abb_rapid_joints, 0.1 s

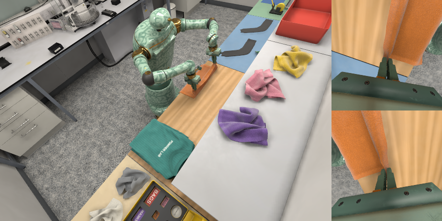R joints 119 39 -102 106 -120 94 -51, 560 -165 89, 21 1 -98, 98 0 21, 4. L joints 100 41 -78 109 116 -116 15, 550 175 90, 22 1 -98, -98 0 -22, 4. Torso joints 190. Base. Camera 980 -900 1054, -42 39 -82, 80 59 -12
T_ROB_R: MoveAbsJ [119.0,39.0,-102.3,106.4,-120.3,93.6,-50.7], vmax, fine, tool0;
T_ROB_R: g_MoveTo 4.4;
T_ROB_L: MoveAbsJ [100.2,41.1,-78.2,109.2,115.9,-116.4,15.3], vmax, fine, tool0;
T_ROB_L: g_MoveTo 3.8;
Set_torso [189.9];
Set_base [0.0,0.0,0.0];

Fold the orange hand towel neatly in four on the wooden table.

T_ROB_R: MoveAbsJ [119.2,42.3,-102.6,116.4,-125.1,93.1,-43.1], vmax, fine, tool0;
T_ROB_R: g_MoveTo 0.0;
T_ROB_L: MoveAbsJ [99.5,44.7,-78.9,119.2,112.7,-114.9,20.3], vmax, fine, tool0;
T_ROB_L: g_MoveTo 0.0;
Set_base [0.1,0.0,0.0];
